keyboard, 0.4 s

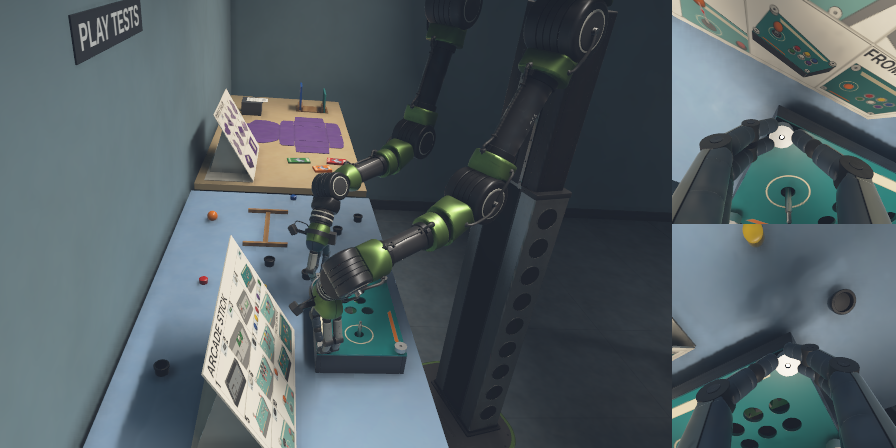R 9 743 1141, 0 100 0, 30 0 95, 12, tips 0 -15 144, 12 8 146, -12 21 147. L 34 742 872, 0 100 0, -44 0 90, 16, tips 0 17 144, 12 -15 146, -12 -17 146. Base. Camera 820, 4 46 89, 100 -8 0

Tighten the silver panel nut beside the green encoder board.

R> x12 L> d1 e6 x15
